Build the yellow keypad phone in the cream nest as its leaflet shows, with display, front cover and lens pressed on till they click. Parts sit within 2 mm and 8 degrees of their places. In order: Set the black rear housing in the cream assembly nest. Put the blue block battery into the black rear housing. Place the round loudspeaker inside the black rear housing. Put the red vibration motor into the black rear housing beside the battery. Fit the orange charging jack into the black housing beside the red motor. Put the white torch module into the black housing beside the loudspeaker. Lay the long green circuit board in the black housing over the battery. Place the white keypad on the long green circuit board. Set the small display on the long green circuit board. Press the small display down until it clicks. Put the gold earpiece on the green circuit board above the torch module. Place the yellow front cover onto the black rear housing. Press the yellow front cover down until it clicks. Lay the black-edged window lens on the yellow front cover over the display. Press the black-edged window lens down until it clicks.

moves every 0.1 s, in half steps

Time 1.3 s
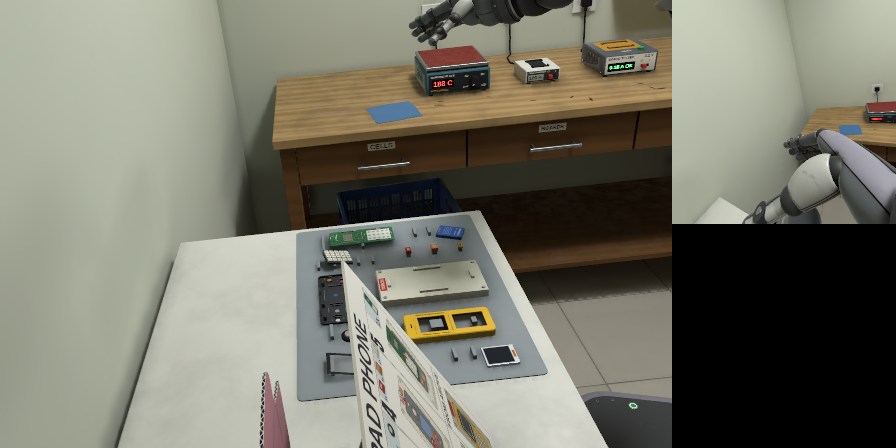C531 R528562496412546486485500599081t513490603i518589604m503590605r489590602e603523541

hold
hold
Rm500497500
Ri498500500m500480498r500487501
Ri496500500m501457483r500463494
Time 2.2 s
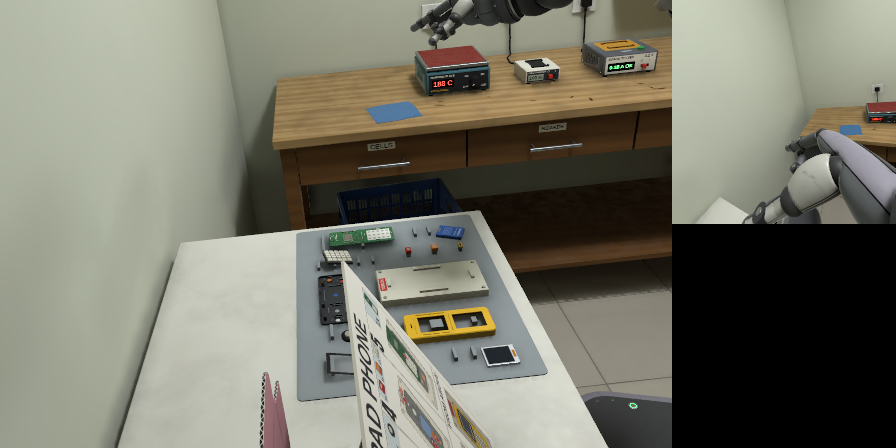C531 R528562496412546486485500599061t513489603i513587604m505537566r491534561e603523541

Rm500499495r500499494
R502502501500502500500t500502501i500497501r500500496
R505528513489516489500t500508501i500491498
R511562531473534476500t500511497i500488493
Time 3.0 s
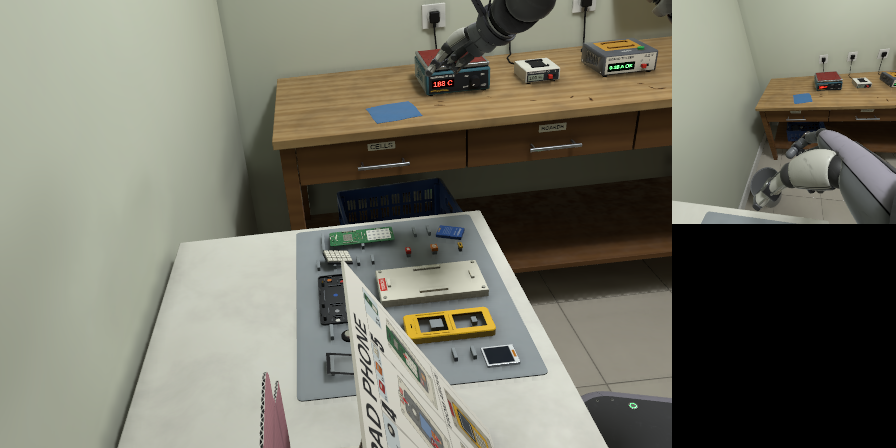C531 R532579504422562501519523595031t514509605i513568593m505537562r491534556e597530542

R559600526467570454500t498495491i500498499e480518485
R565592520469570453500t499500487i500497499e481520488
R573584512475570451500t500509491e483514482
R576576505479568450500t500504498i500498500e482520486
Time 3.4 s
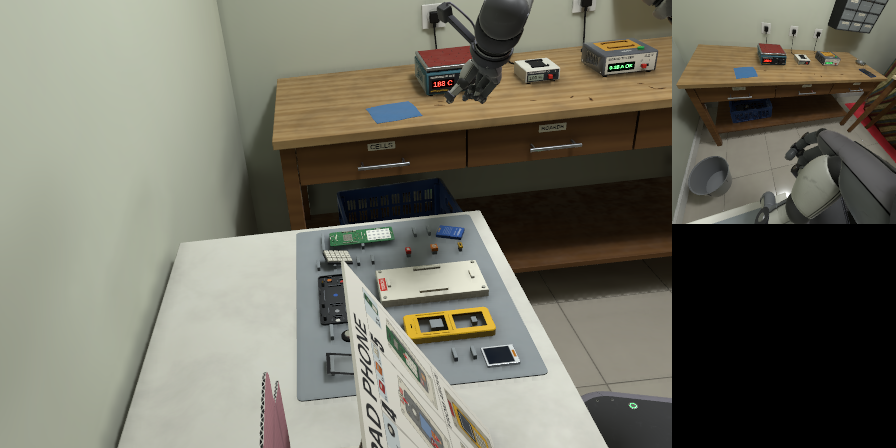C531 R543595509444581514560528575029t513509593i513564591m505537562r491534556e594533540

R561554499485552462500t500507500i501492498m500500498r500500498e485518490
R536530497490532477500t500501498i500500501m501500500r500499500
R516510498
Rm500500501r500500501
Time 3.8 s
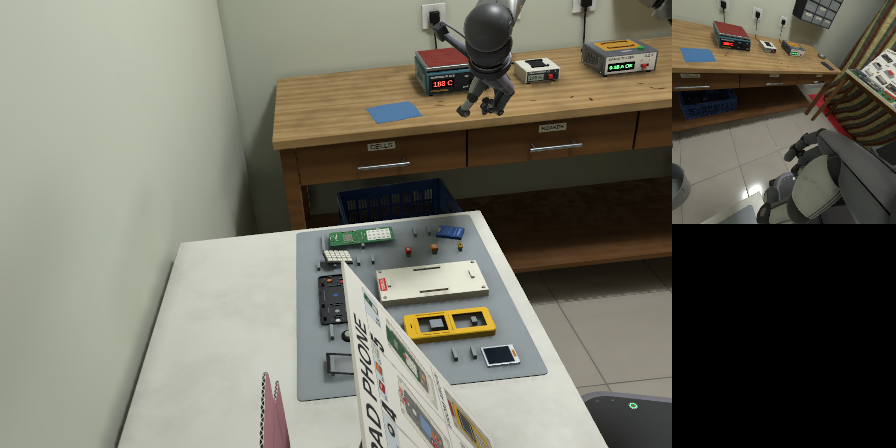C531 R551603509462591519580521556024t513513591i514563592m506537562r491533556e592535539

Rt501502499i500501500
hold
Rt500502500
hold
B501505505
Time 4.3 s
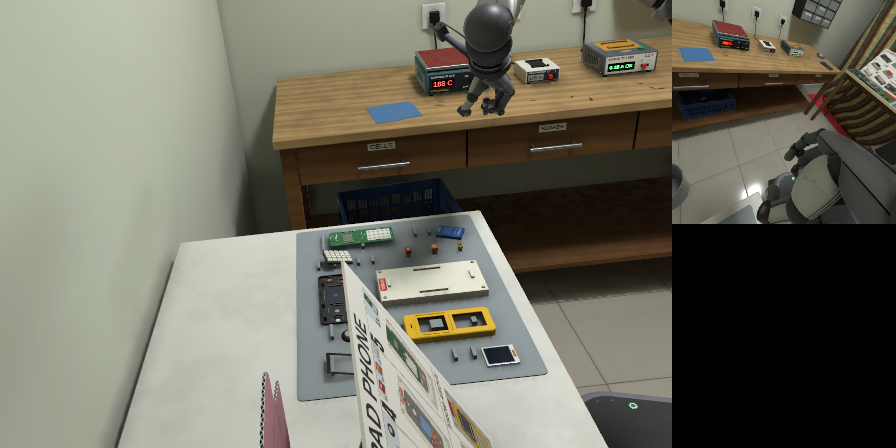C531 R551603509462591519580521556022t513515591i514563592m505537562r491534556e592535539

B502515516
B503528529
R497498488503500499500 B504540541
B505550552
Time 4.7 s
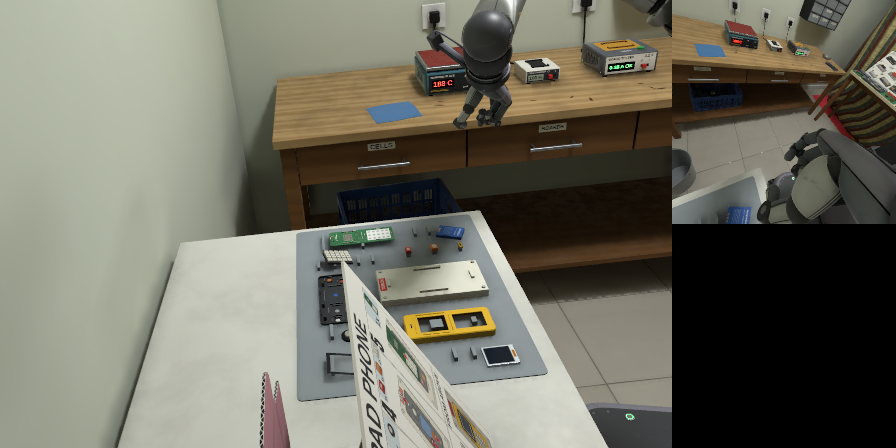C531 R545603491461591516575521562022t513515591i514563592m505537562r491534556e583535524

B506558560
B506563565
B505565568
R503498499 B505565568
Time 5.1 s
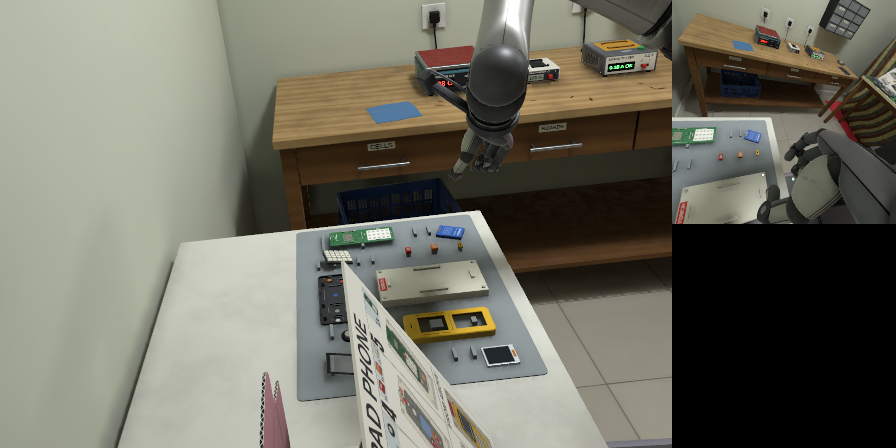C531 R535603445459591509562521575022t513515591i514563592m505537562r491534556e567535485

B505562564
B505556558
B505547550
B504537539
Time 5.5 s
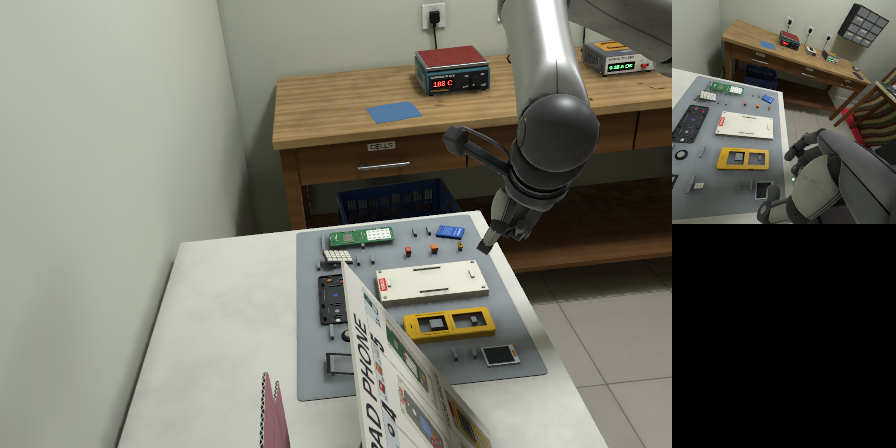C531 R534603401458591502548520585022t513515591i514563592m505537562r491534556e558535446

B503525527
B501512513
hold
hold
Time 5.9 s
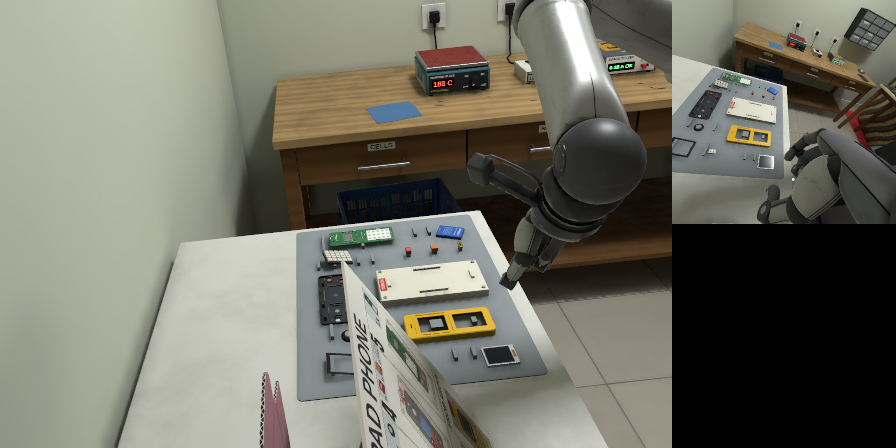C531 R535603388458591500544520587022t513515591i514563592m505537562r491534556e557535435

hold
hold
hold
hold
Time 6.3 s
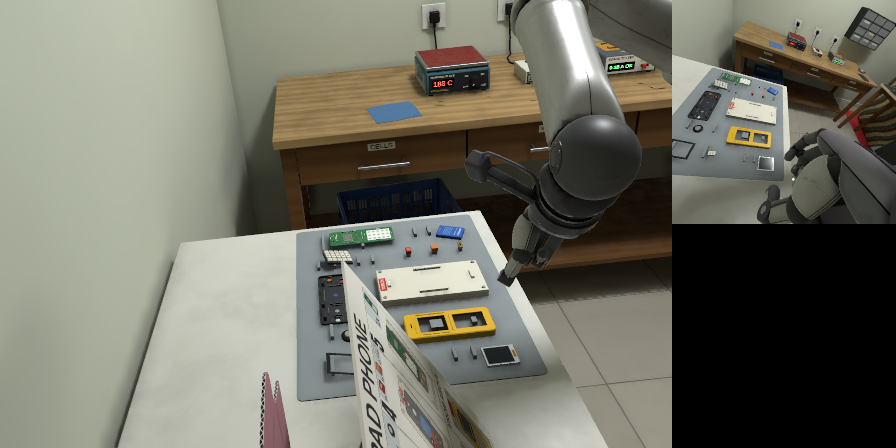C531 R535603390458591500544521587022t513515591i514563592m505537562r491534556e557535436

hold
hold
E490500
E468500
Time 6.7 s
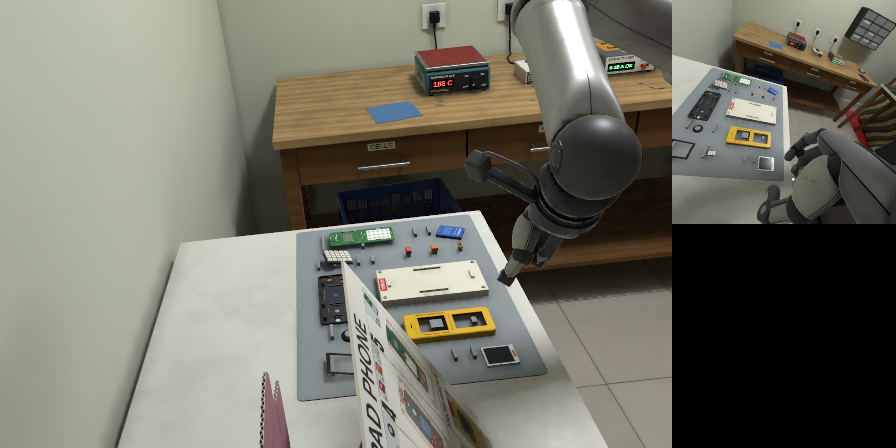C531 R535603390458591500544521587022t513515591i514563592m505537562r491534556e557535435

E436499
E403498
E375498
E356498
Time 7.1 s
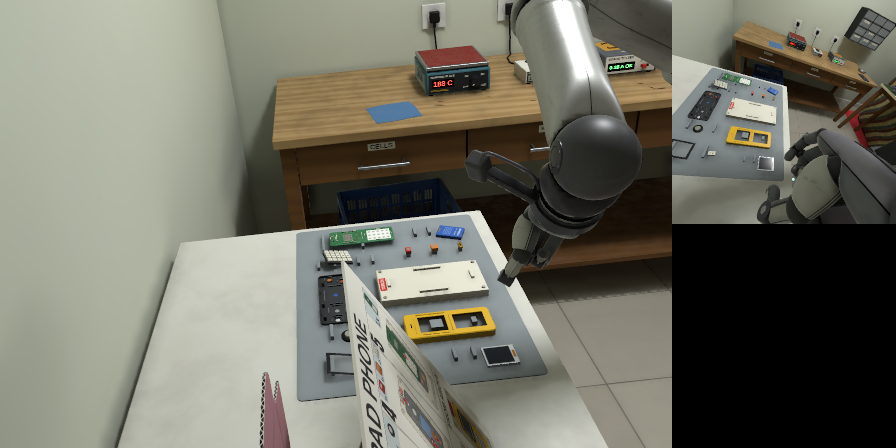C531 R535603390458591500544521587022t513515591i514563592m505537562r491534556e557535435

E348498
E352498
E367498
E392498
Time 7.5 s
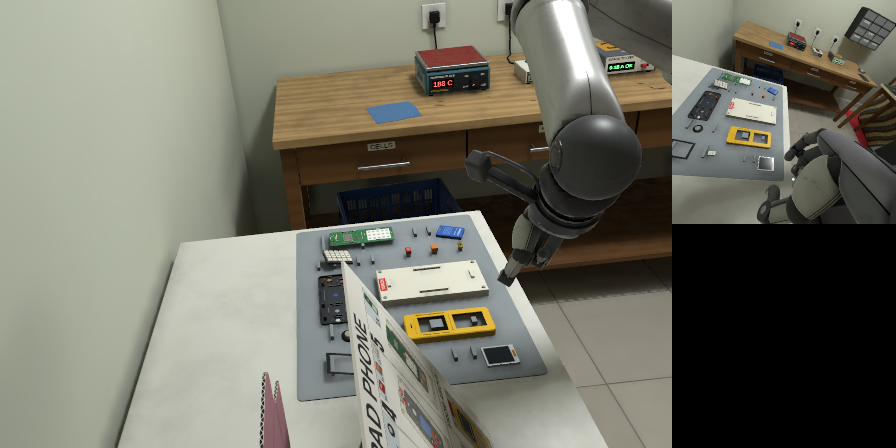C531 R535603390458591500544521587022t513515591i514563592m505537562r491534556e557535435

E425499
hold
hold
hold
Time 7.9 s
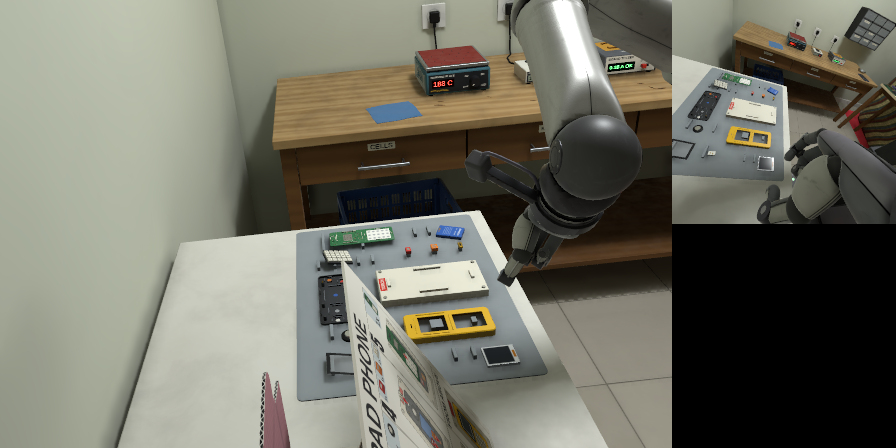C531 R535603390458591500544521587022t513515591i514563592m505537562r491534556e557535435

hold
hold
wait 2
R496504506
R488508513501498497500
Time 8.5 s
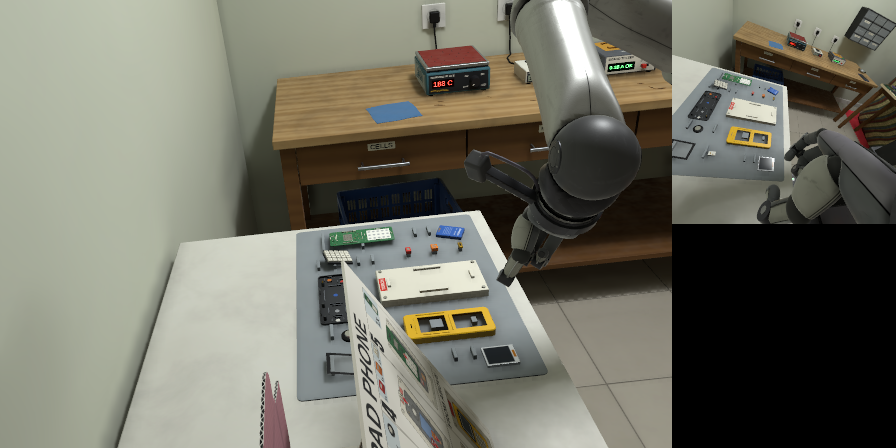C531 R535603390458591500544521587022t513515591i514563592m505537562r491534556e557535436

R477518524503496497500
R465524533504492494500
R452534547506486489500
R438542561507482484500
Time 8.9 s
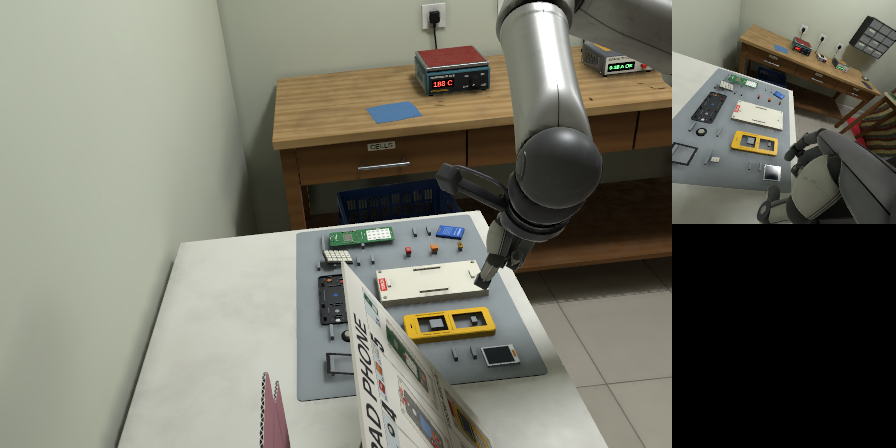C531 R529607396462593500540517590022t513515591i514563592m505537562r491534556e556537439

R424552575508478482500
R415560584509474479500
R408564589511472479500
R407566592510470477500
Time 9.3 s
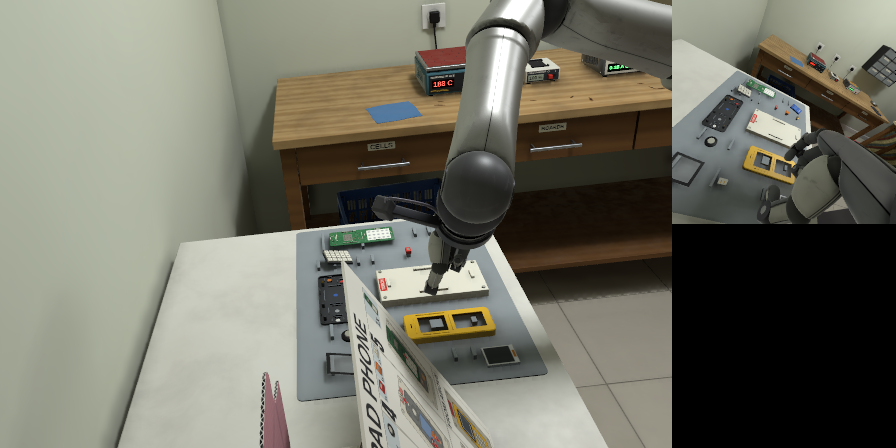C531 R515617410474596500529508595022t513515591i514563592m505537562r491534556e553543445

R407568592508470477500
R407568592507470478500
R407566592507470478500
R409564591505470479500
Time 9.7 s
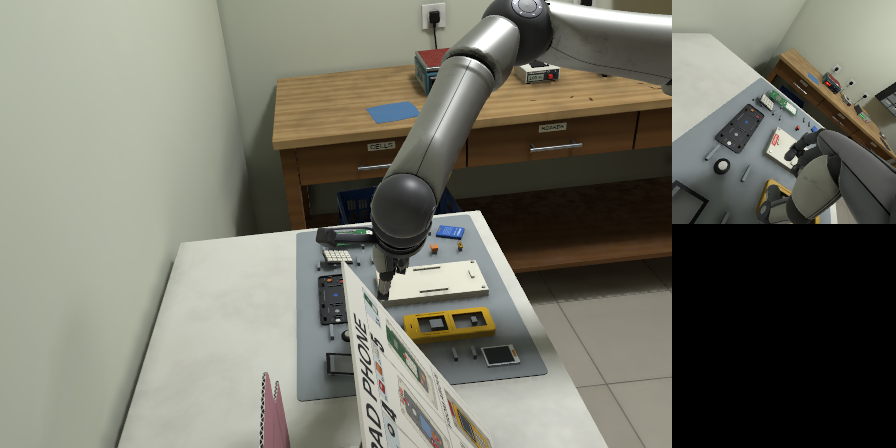C531 R501629425487599500513502599022t513515591i514563592m505537562r491534556e551552449

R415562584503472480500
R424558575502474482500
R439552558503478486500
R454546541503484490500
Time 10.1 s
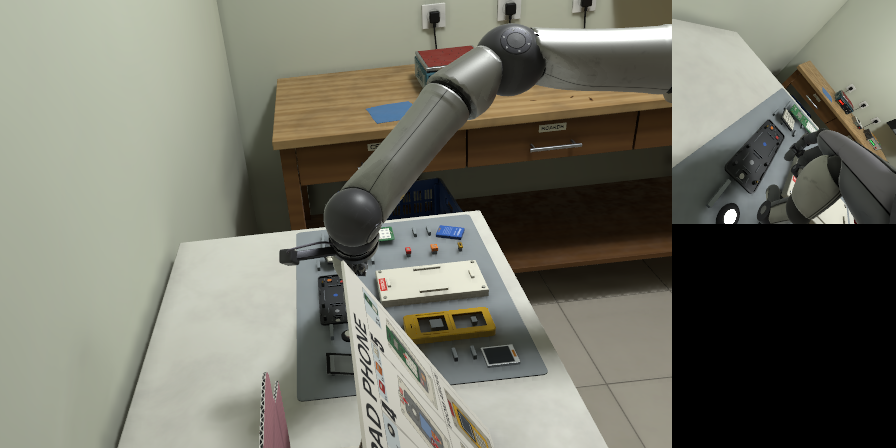C531 R490638436497600500501500600022t513515591i514563592m505537562r491534556e549561449

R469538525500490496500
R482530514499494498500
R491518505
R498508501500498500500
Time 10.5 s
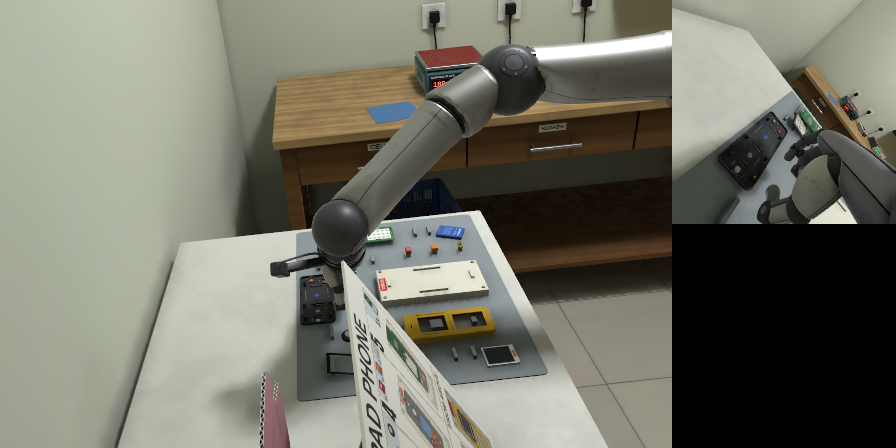C531 R486644440500600500496500600022t513515591i514563592m505537562r491534556e549567447

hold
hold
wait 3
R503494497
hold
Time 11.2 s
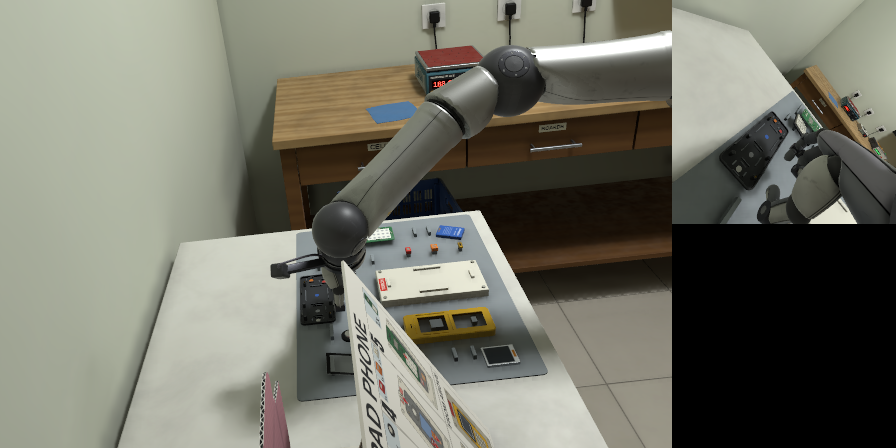C531 R486644440500600500495500600022t513515591i514563592m505537562r491534556e549567446

hold
hold
hold
R504486499
R504476499
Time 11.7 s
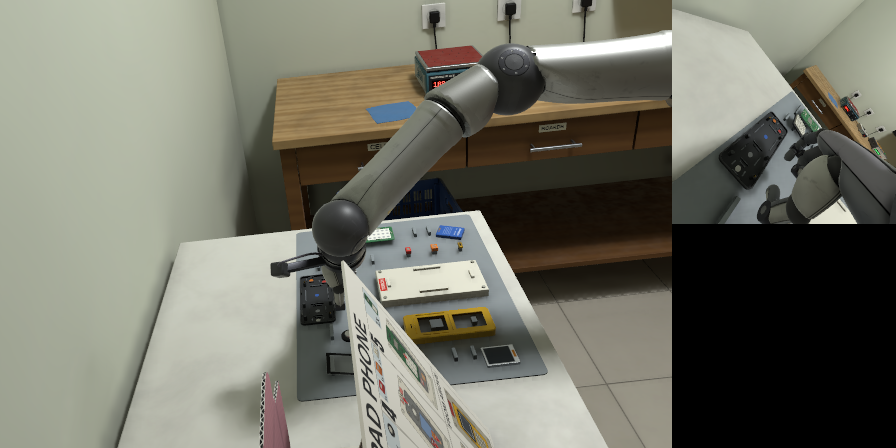C531 R486643440500600500495500600022t513515591i514563592m505537562r491534556e549567447

R504466499
R502464499
R502472499
hold
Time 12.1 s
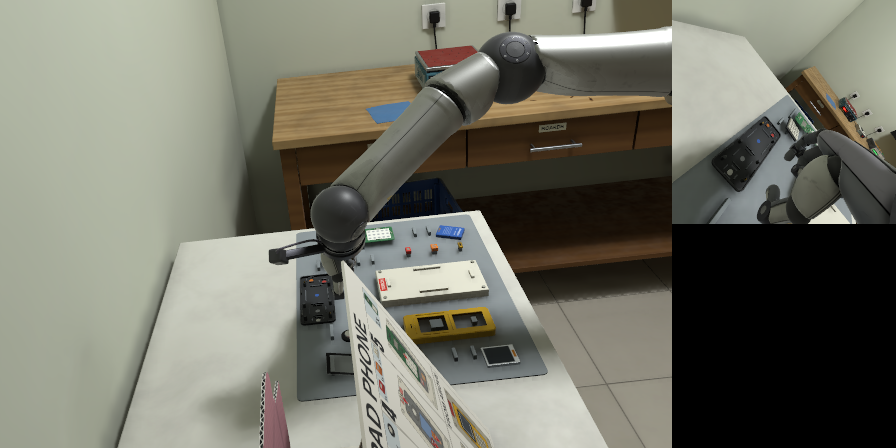C531 R486638440500600500495500600022t513515591i514563592m505537562r491534556e549564448

hold
hold
hold
B503498500
B512493500
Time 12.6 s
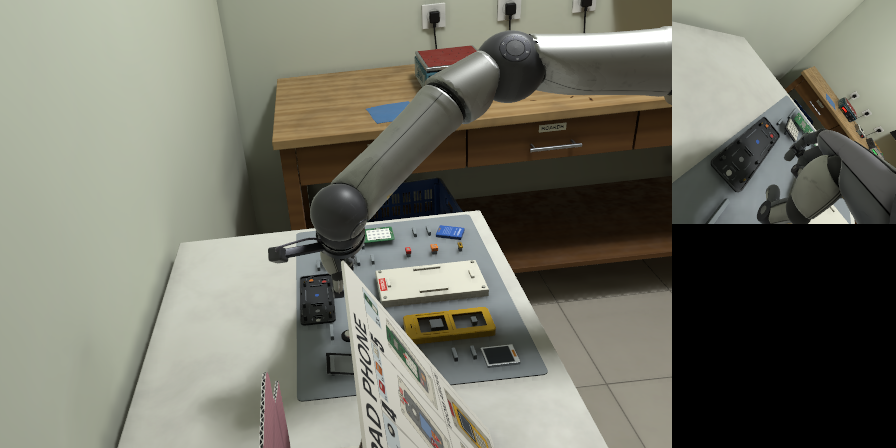C531 R486637440500600500495500600022t513515591i514563592m505537562r491534556e549563448

B520489500
B519490500
B510495500
hold
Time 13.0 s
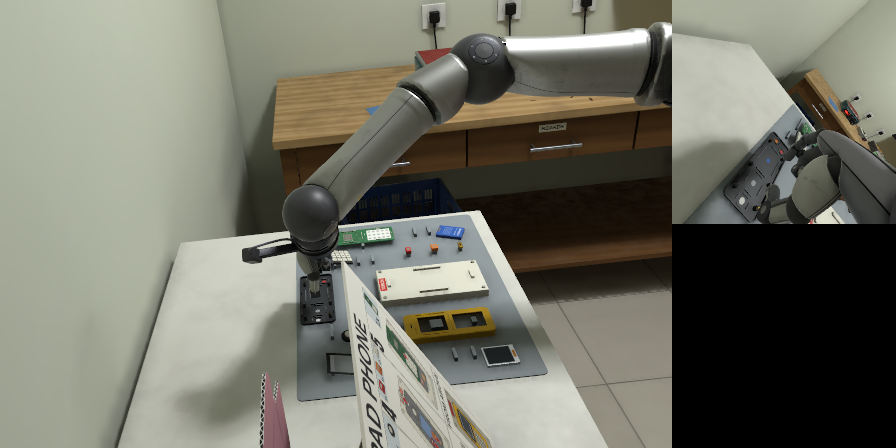C531 R477639443501600500496500600022t513515591i514563592m505537562r491534556e541563450

hold
hold
hold
hold
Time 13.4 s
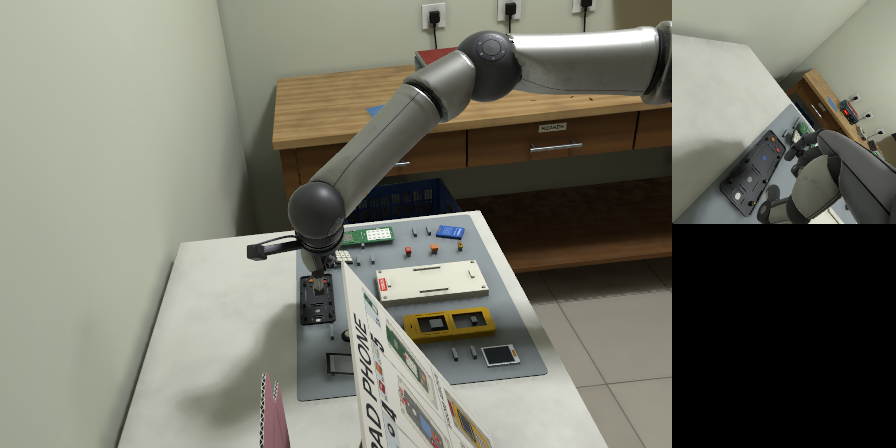C531 R479637442500600500495500600022t513515591i514563592m505537562r491534556e542563450

hold
hold
R505518496
R502540495
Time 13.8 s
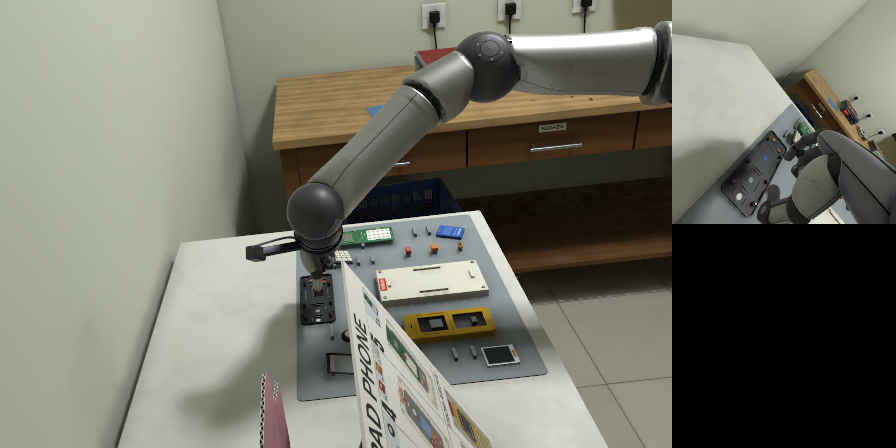C531 R479638442500600500495500600022t513515591i514563592m505537562r491534556e542564450

R502540495
hold
hold
hold
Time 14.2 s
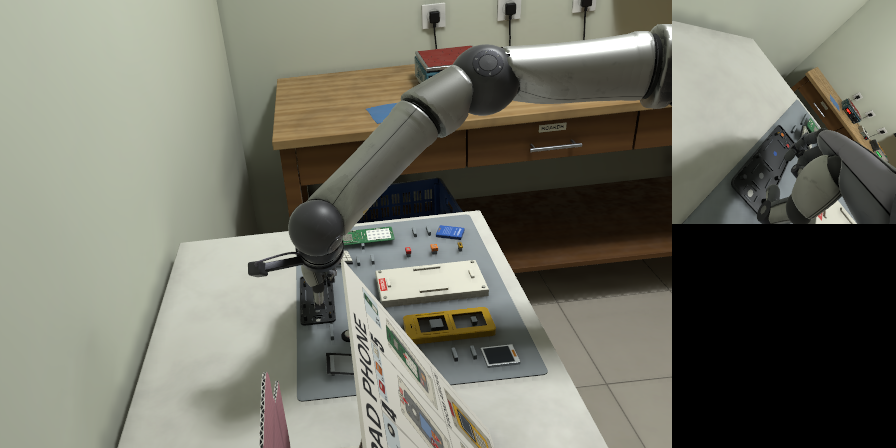C531 R479643441500600500495500600022t513515591i514563592m505537562r491534556e541567448

hold
R497520499
R496538500
R495544498
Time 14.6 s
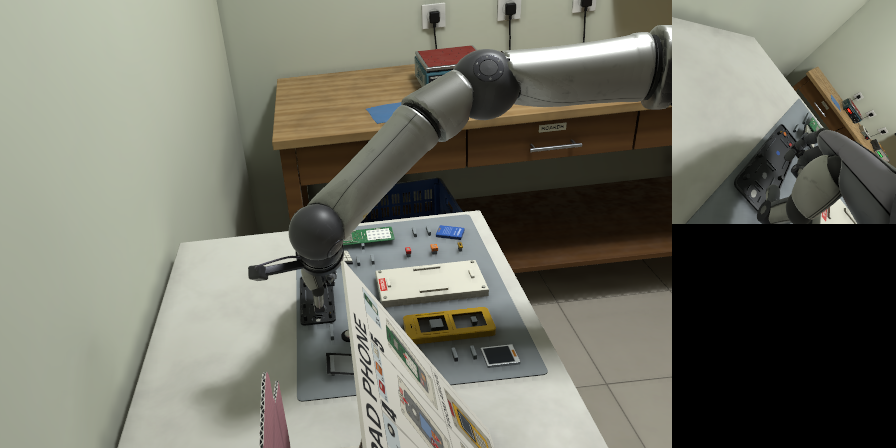C531 R478646442500600500495500600022t513515591i514563592m505537562r491534556e541569447

R497536499
R499524498
R501516497
R502510499
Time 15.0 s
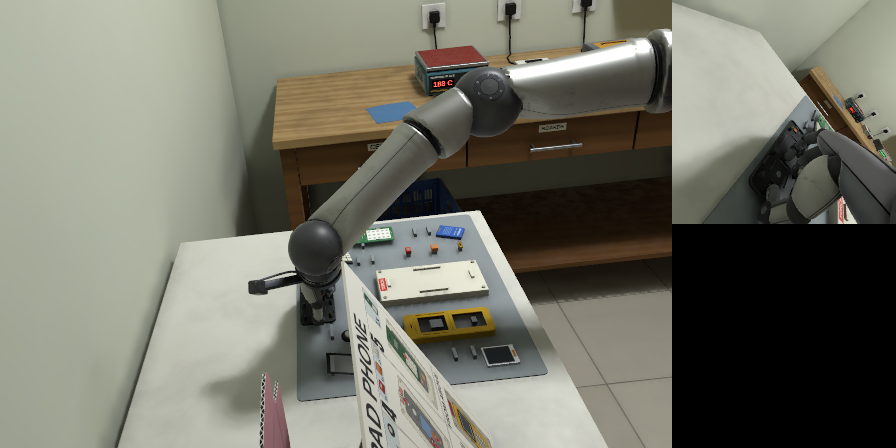C531 R477651441500600500495500600022t513515590i514563592m505537562r491534556e541573445

hold
R502508499502500499500
Rt501500501
Ri500501500
hold
Rt501504501i500495500
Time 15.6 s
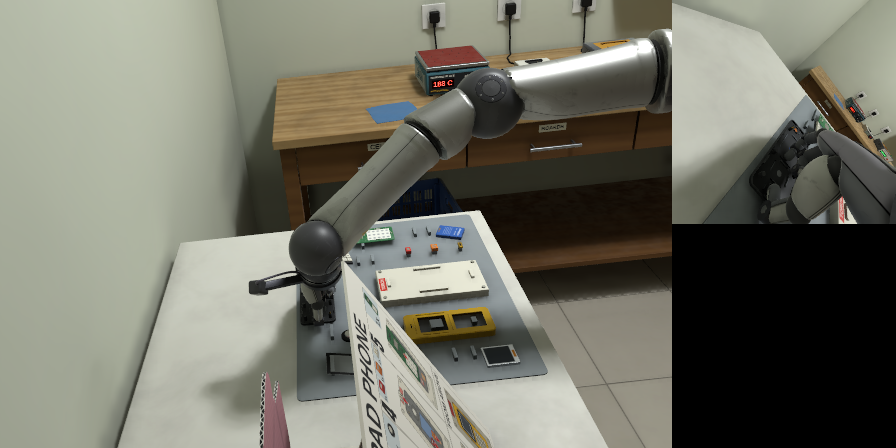C531 R477651441500600500495500600022t513516590i514563591m505537562r491534556e541574445

R503504501t501504501
R503502501t501504501
Rt501500500i500499500
R502500499t500502499i500497499m500500499r500500499
R502494499t501505499i501495498m500500497r500500497
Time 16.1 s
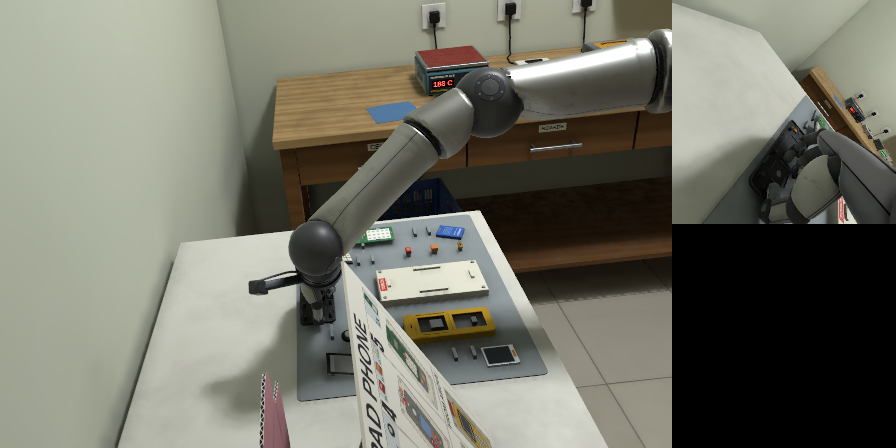C531 R477651441500600500495500600020t513517590i514560591m505537562r491534556e541574445

R504486499t501506499i501494498
R504476499m500500497
R504474500t500507498i501492498m500500497r500500498
Rr500500498
